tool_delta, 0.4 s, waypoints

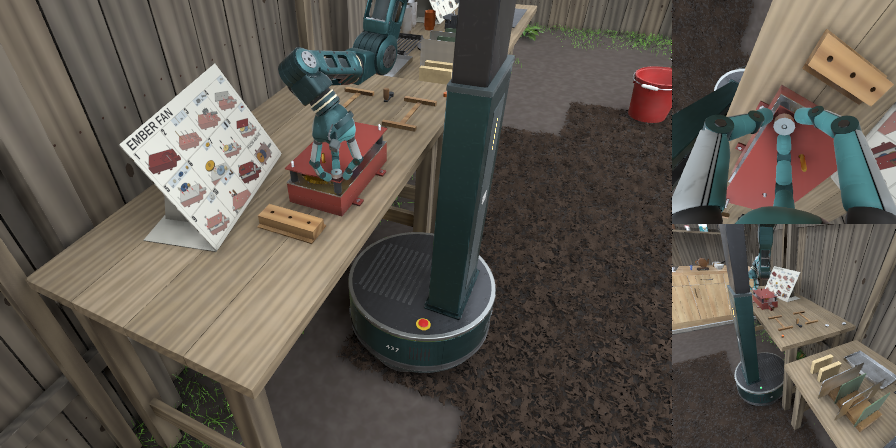R -37 604 915, 0 100 0, -89 0 46, 31, tips 0 -24 152, 21 12 152, -20 12 152. Base. Camera 1543, -4 64 77, 100 6 0

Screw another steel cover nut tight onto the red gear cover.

R500500500500500500494t500505500i496498500m504498500 B500500500
